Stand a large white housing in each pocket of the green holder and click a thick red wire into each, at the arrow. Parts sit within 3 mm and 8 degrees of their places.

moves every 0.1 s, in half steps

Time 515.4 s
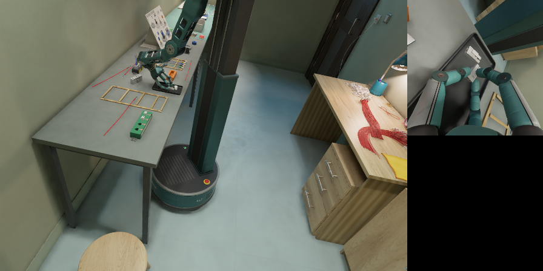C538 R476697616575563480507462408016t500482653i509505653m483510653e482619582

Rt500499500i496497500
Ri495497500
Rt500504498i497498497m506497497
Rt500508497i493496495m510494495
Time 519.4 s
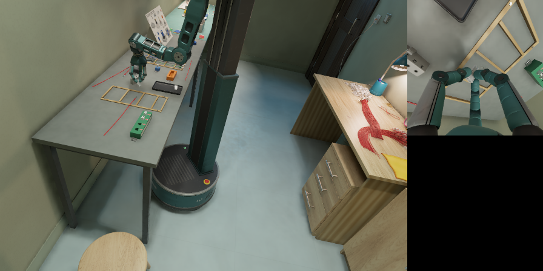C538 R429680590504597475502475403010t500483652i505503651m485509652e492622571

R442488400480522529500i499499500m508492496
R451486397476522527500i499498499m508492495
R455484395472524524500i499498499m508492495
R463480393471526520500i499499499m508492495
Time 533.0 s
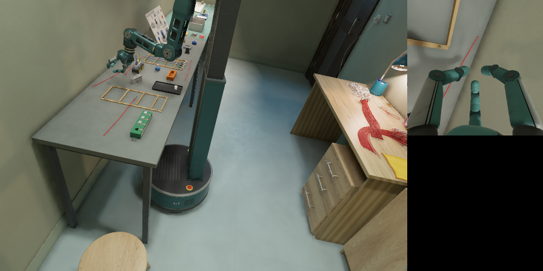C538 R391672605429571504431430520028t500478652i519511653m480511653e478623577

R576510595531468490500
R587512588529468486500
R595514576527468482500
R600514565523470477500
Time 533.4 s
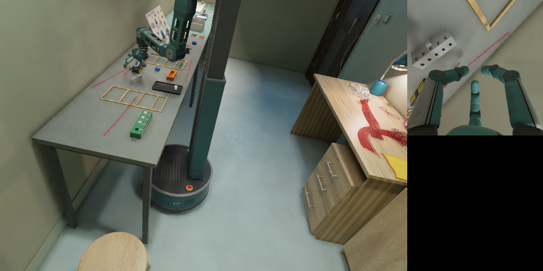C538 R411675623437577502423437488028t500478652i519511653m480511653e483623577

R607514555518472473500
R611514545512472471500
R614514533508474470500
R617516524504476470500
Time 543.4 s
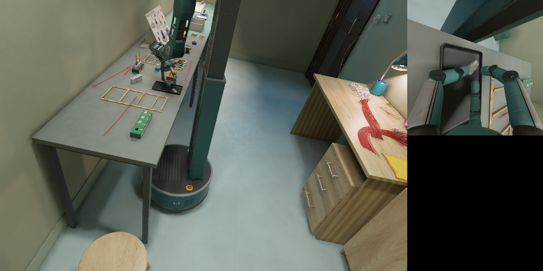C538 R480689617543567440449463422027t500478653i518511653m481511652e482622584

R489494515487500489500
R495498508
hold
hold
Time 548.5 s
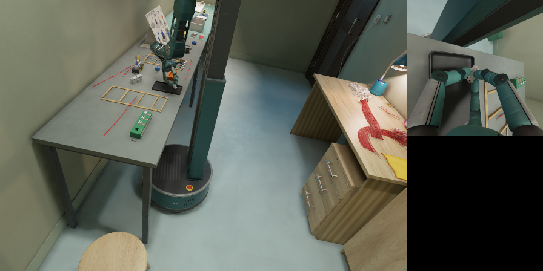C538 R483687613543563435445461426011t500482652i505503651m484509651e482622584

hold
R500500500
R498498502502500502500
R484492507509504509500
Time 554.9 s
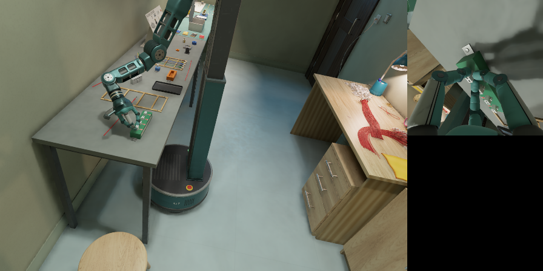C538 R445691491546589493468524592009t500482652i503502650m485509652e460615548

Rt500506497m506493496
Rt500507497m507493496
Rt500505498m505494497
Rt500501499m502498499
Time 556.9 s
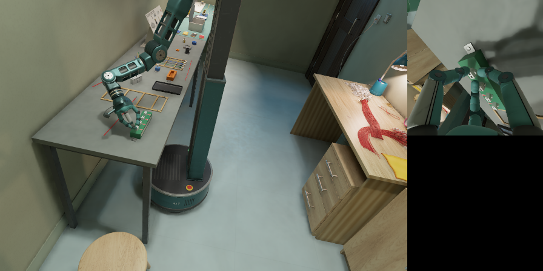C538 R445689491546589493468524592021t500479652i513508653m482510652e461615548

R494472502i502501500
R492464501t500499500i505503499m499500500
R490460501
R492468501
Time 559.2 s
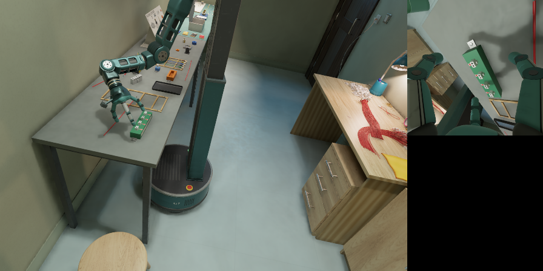C538 R442678492541591492465524590137t500425652i567539653m432539653e464617552

R479476515487482539500t500505500i490494500m509495500
R477476517485480543500t500504500i490494500m509495500
R477476517485480543500t500505500i490494500m509495500
R475476516485480543500t500506500i490494500m509495500
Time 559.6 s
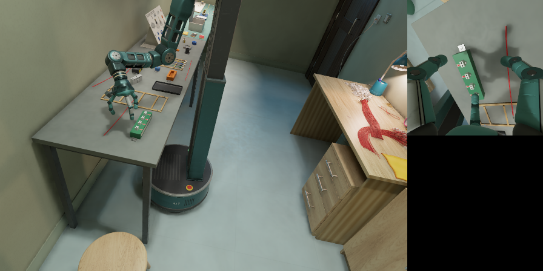C538 R435672495511598485444518581110t500434652i553530653m445532653e472621558

R475476516485480543500t500507500i490494500m510495500
R475478516485480543500t500508500i490494500m510494500
R475478516485482543500t500508500i490494497m510494500
R479482513488486535500t500509500i490494492m510494496
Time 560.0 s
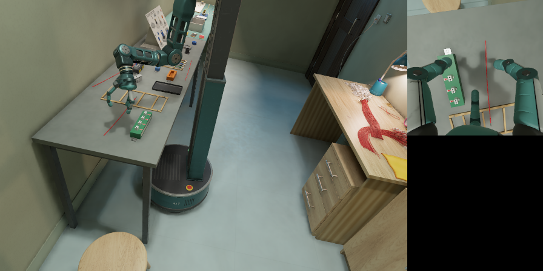C538 R429667499482595474429506570085t500443652i540523652m457525653e480623564

R485488509492490524500t500508500i490494488m510494491
R492494503495494512500t500509500i489494487m510494487
Rt500512494i490494492m510494488
Rt500512490i491495496m510494492
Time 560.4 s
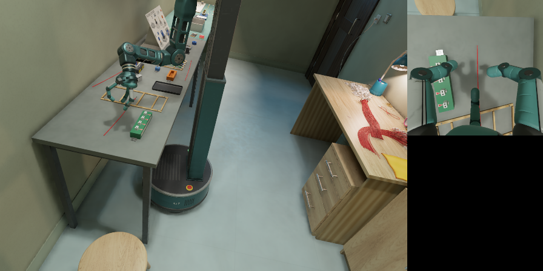C538 R427665500473591468425500566060t500453652i528516639m469518642e483623567

R502502500502500500500t500511487i492495499m509495497
Rt500512489
R500500502500500500500t500509494m505497500
Rt500507497m503498499
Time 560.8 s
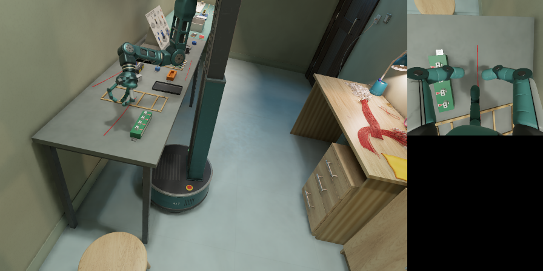C538 R427665500472591469425500566033t500471637i519511637m479512637e483623567

R500500500t500505499
Rt500505500
Rt500505500
Rt500503499i497498498m503499499 B500500501
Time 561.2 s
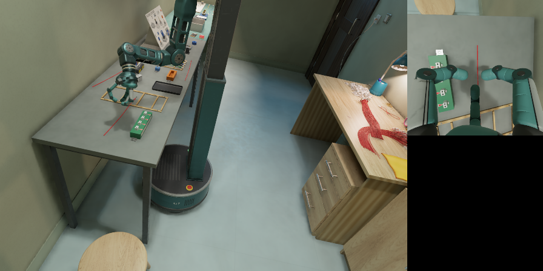C538 R427666500473591469425500566027t500477636i519511637m481511636e483623567

Rt500500499i499499499m501500500 B499500507
Rt500500501i501500500 B497500518
Rt500500501 B495500531
B494500543
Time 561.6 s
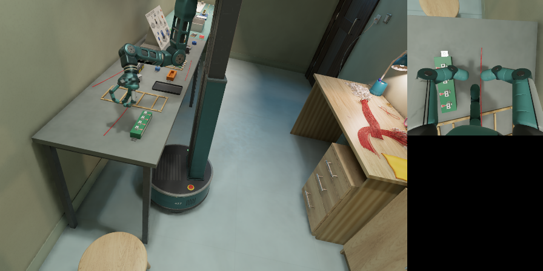C538 R431666496474591467422500562025t500478637i518510636m482510636e484623565

R504500498 B492500553
B490499562
B489499569
R502498500 B489499573
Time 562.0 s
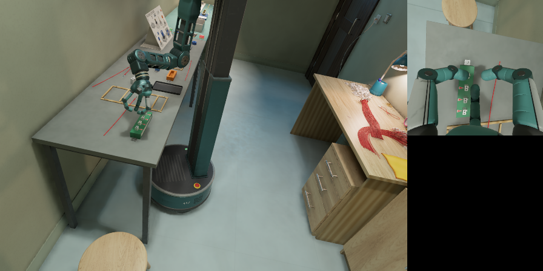C538 R451666484480591463412500547026t500478637i518511636m482510636e490623562

B489499576
B488499576
B488499575
R500500500 B489499570
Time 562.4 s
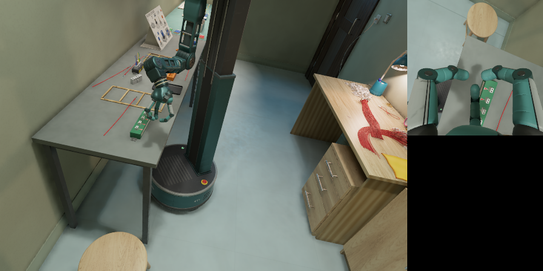C538 R478665473489591460403500526026t500478637i518511636m482510636e498623558

B490499565
B491499556
B493499548
B495500537
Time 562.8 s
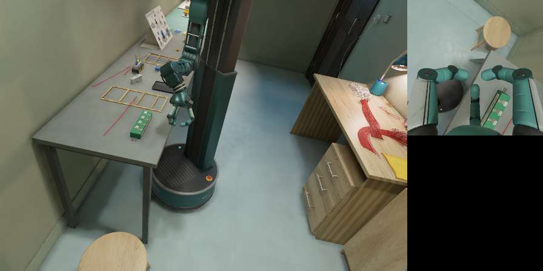C538 R500665470496591459400500508026t500478637i518511636m482510636e505623557

R496500500 B496500524
B498500511
B495500503
B486500500
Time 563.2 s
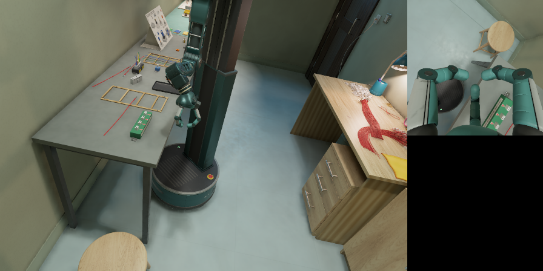C538 R505666470498591459400500504026t500478637i519511636m482510636e507623557

B473500499
B460500499
B450500500
B443500500
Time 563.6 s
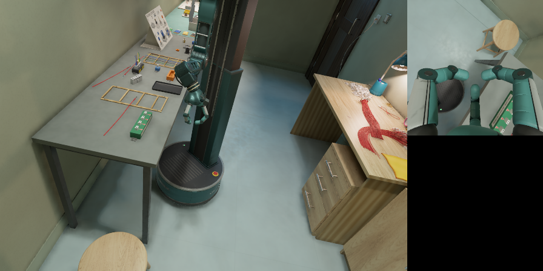C538 R517666480499591459400500504026t500478637i519511636m482510636e518623568

B439500500
B437500500
B439500501
B443500501
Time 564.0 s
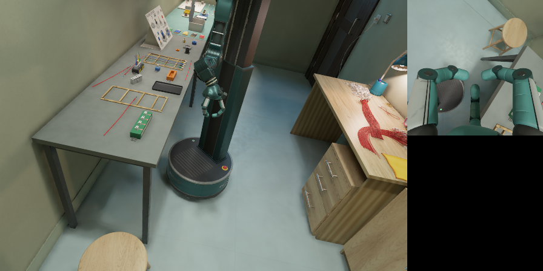C538 R537665499498591458400500504026t500478637i519511636m482510636e538623586

B452500501
B461500500
B472500500
B485500500
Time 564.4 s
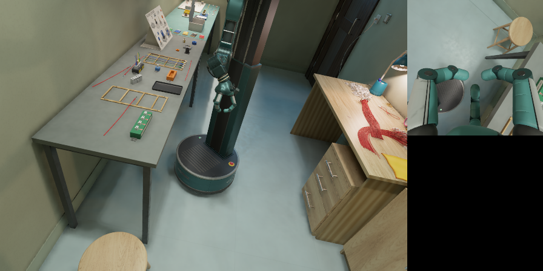C538 R551665511498591458400500504026t500478637i519511636m482510636e552623598

B497500498
B505500491
B511500480
R496500500 B516499468
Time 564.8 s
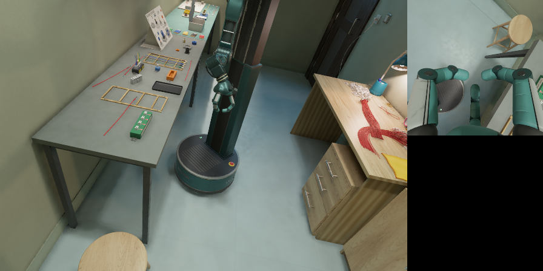C538 R547665511497591458400500506026t500478637i519511636m482510636e550623598

B520499458
B523499451
B527498443
R496502500 B531498435
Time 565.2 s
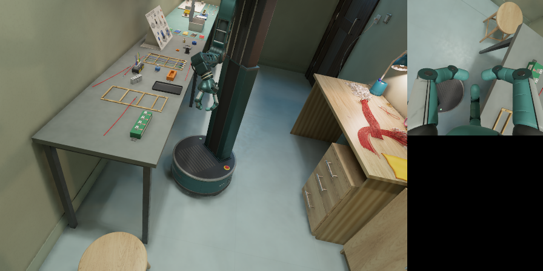C538 R523665509491591459402500521026t500478637i519511636m482510636e539623595

B534498430
B536497427
B537497422
B538497422
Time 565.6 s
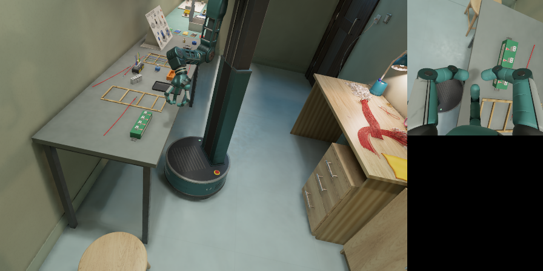C538 R486666513482591463410500543026t500478637i519511636m482510636e522623593

B537497423
B537497424
B536497427
B533498433
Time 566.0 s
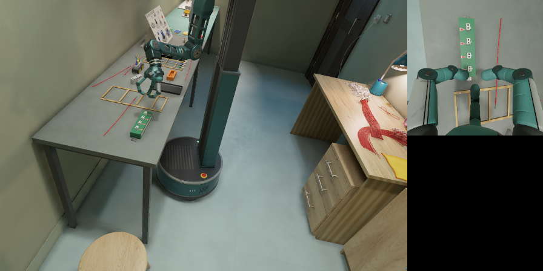C538 R450666526474591468422500562026t500478637i519511636m482510636e504623595

B529498438
B526498444
R504498500 B523498453
B518499464
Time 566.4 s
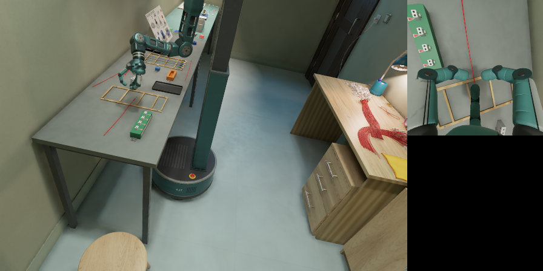C538 R426666541469591473434500575026t500478637i519511636m482510636e491623600

B513499473
B508499482
R504498498
R504498496
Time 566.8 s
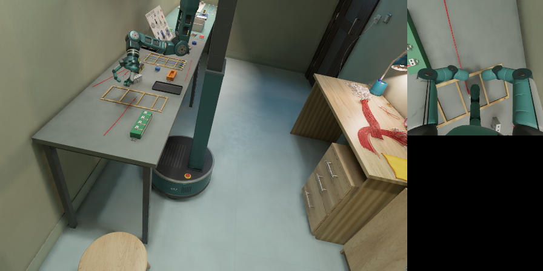C538 R419666546468591474438500578026t500478637i519511636m482510636e487623602

hold
hold
hold
hold
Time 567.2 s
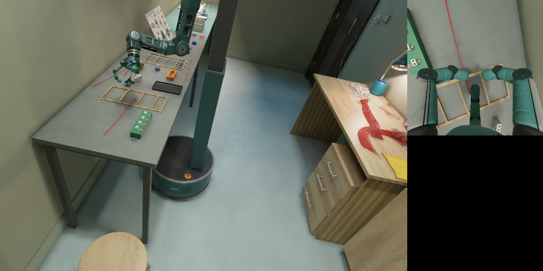C538 R420665546467591474438500578026t500478637i519511636m482510636e487623602

R507518518505502492500 B500500500
R518538539507504484500
R526560560511506479500
R529572572514508473500
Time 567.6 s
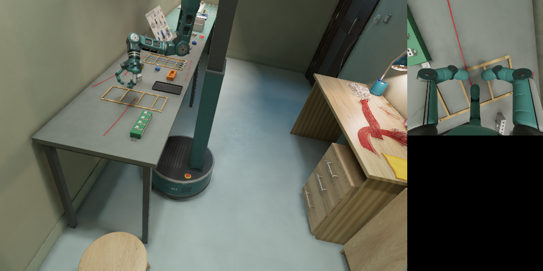C538 R422671551474594478440502580026t500478637i519511636m482510636e488623603

R531578578516508471500
R531578578516508471500
R526564562514506477500
R517544543509504483500
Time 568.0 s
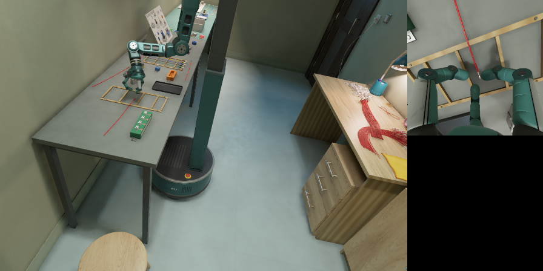C538 R430688568494599490445505583026t500478637i519511636m482510636e487623603

R509522523507502490500
hold
R502500500
R500500500
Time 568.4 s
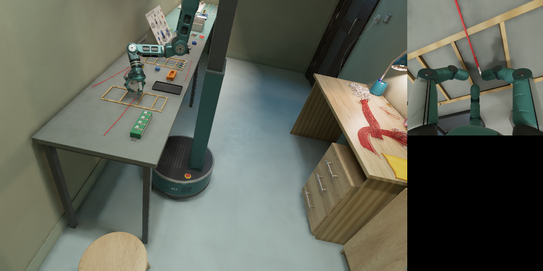C538 R432692572499600493447505584026t500478637i519511636m482510636e486623603

R500502498t500501500
R496510494t500503498i497498498m503498498
R495522490t500502500i498499500m502499500
R493532484500502502500t500501499i498499499m501499499
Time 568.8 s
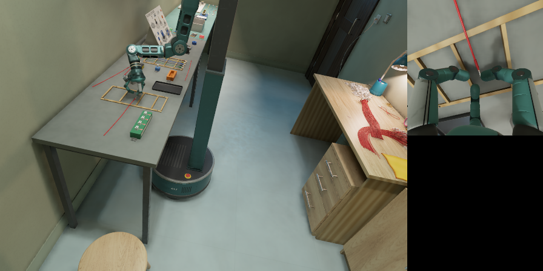C538 R431695571499600493446505584022t500480636i517510635m484509635e485623603

R493538482t500503499i496498498m503498498
R495534486t500499500i499500500m500500501
R496524494t500501499i498499499m502499499
R498516498t500499501i502501502m498501502
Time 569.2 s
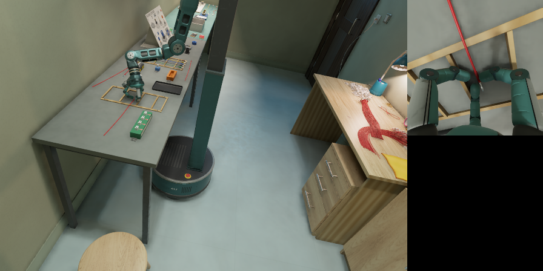C538 R430702568499600493447505585019t500481635i515509635m485509635e482623602

R500512500t500500501m499501501
R502508500i501501501
hold
Rt500499502
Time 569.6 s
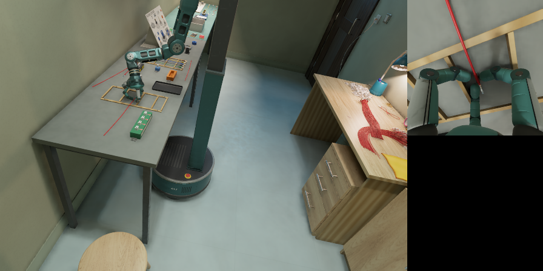C538 R430703568498600493447505585020t500482635i516509636m484509636e481623602

Rt500504501i496498500m504498500
hold
R502506502t500504501i496498500m504498500
Rt500504501i496498500m504498500
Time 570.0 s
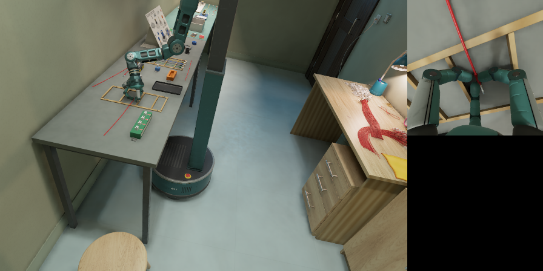C538 R430703568499600492447506585013t500485636i513507636m487507636e481623602

Ri496498500m504498500
Rt500505500i500500501m504498500
Rt500505500i501500500m505497500
Rt500505500
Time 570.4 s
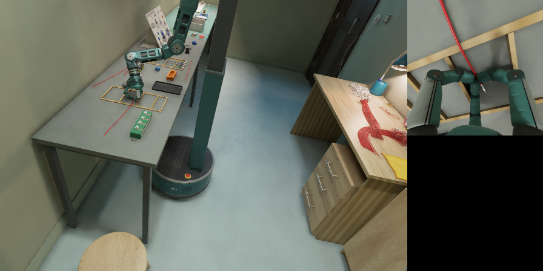C538 R430703568499600492447506585006t500490636i512507637m491505637e481623602

Rt500505500m505497499
Rt500505500
Rt500500499i497498498m502499498
Rt500502497i495497497m505497496
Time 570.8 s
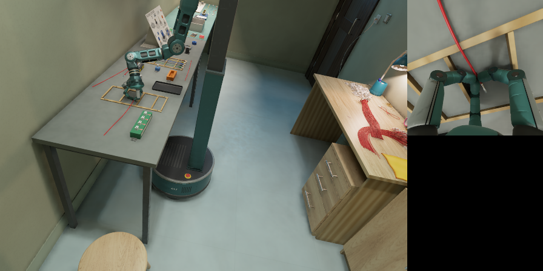C538 R430703568498600493447505585003t500493637i512507637m493504637e481623602

R502500500500500500500
R502494500i495497497
R502484500
R500474500
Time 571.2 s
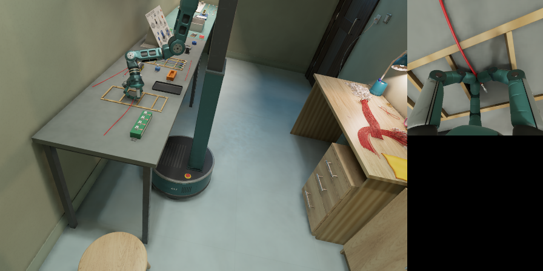C538 R430701568498600493447505585003t500492636i512507636m493504636e482623602

R502468500
R500466500t500503497i494497496m506497496
R500472500i493496496m506496495
hold
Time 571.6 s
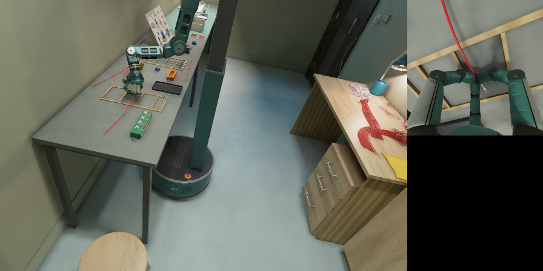C538 R430694568498600493447505585003t500492636i512507636m493504636e484623602

hold
hold
R500472500496500506500
R500442502491500513500
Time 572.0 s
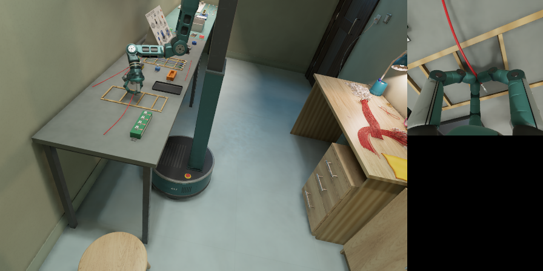C538 R430690568495599491447505585003t500492636i512507636m493504636e486623603

R504414502489500521500
R504394502486500525500
R504384502484500527500
R502384502484500527500
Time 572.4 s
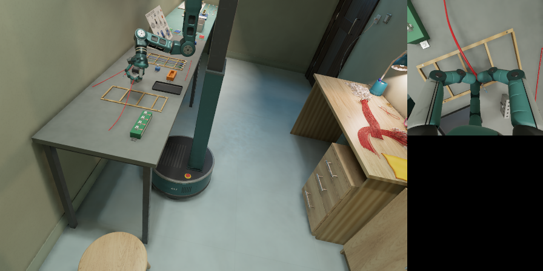C538 R430667568477595480446504584003t500492636i512507636m493504636e497624605

R500384500486498529500
R498388496488494533500
R495410492494486536500
R491436487500480536500
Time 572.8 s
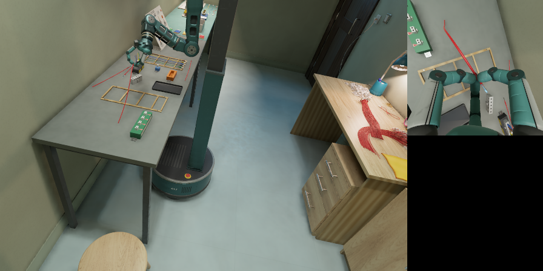C538 R429645567456585472440495580003t500492636i512507636m493504636e503623606

R487462483506476536500
R485480481512474535500
R487488481514474533500
R489490481512472531500
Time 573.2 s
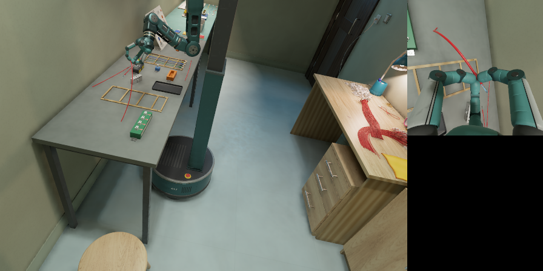C538 R425641563441574468430472566003t500492636i512507636m493504636e504623607

R491490479512472531500
R491492479514472531500
R491492479514472531500
R493492478514472529500
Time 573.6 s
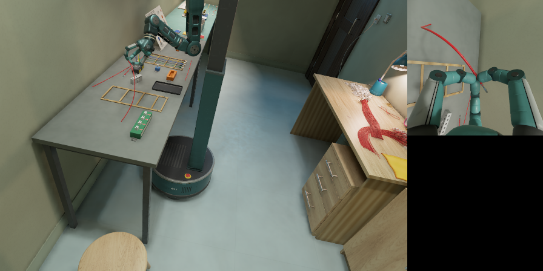C538 R423638558433563462427450546003t500492636i512507636m493504636e505623608

R495490478516470529500
R495490478516470529500
R495490478514472527500
R495490478516470527500
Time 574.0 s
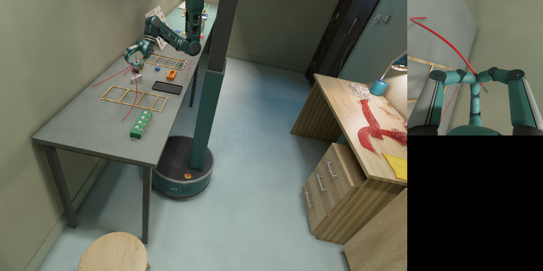C538 R422636553430553453432430523003t500492636i512507636m493504636e504623609

R497490478516470529500
R497490478516470529500
R497490478516470527500
R497490478518472527500
